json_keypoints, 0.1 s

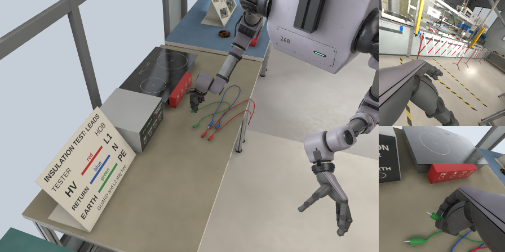R 46 -499 65, 16 19 -97, -46 -85 -24, 7, tips 14 37 124, 22 59 125, 5 60 125, -12 42 56, -27 39 52. L 361 309 331, 83 9 -55, 17 -98 9, 96, tips 15 12 123, 26 -105 124, 5 -106 125, -16 -106 122, -40 -102 103. Base. Camera 971 389 1158, -51 -52 -69, -71 71 0
{"right": {"points": [26.7, -520.9, 181.2, 52.5, -486.8, 68.2, 39.8, -510.2, 61.6], "thumb": [14.5, 37.0, 124.0], "index": [21.5, 59.3, 124.9], "middle": [5.0, 59.5, 124.7], "ring": [-11.7, 41.6, 56.3], "little": [-27.4, 38.8, 51.9]}, "left": {"points": [261.5, 297.7, 396.3, 371.0, 252.0, 335.5, 351.6, 365.9, 325.6], "thumb": [15.0, 12.0, 123.1], "index": [25.9, -105.4, 124.4], "middle": [5.0, -106.2, 125.3], "ring": [-16.1, -106.4, 121.7], "little": [-39.7, -102.0, 103.2]}, "base": [0.0, 0.0, 0.000]}

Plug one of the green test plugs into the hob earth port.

{"right": {"points": [3.0, -532.6, 183.1, 36.0, -498.9, 72.3, 24.5, -514.1, 66.1], "thumb": [17.5, 60.0, 114.0], "index": [20.5, 48.3, 120.9], "middle": [5.0, 48.5, 119.7], "ring": [-11.5, 41.8, 56.0], "little": [-27.2, 38.9, 51.7]}, "left": {"points": [261.7, 297.6, 396.1, 371.1, 252.0, 335.3, 351.7, 365.9, 325.4]}, "base": [-0.1, -0.1, 0.000]}
